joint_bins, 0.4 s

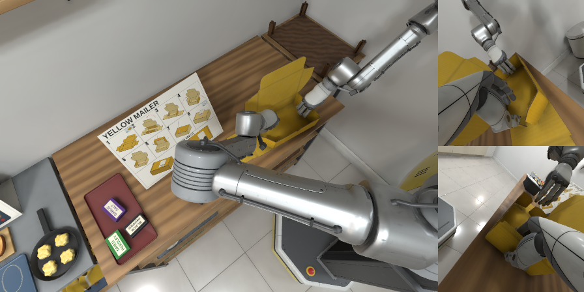R joints 67 54 -116 108 36 -10 17, 513 -149 26, 10 -4 -99, 7 100 -4, 5, tips 18 46 132, 25 68 134, 6 68 134, -12 66 131. L joints 75 53 -119 105 8 1 45, 540 98 93, 17 -8 -98, 2 100 -7, 32, tips 15 -27 134, 25 -75 136, 7 -75 135, -11 -75 131. Torso joints 838. Base. Camera 258 496 916, 37 -22 -90, -59 -80 -5

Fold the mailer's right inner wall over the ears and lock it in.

128 128 128 128 128 128 128 0 127 128 129 128 128 128 128 128 128 128 127 127 107 144 151 161 133 79 153 78 128 128 128 128 128 128 128 128 128 128 128 128 128 128 128 128
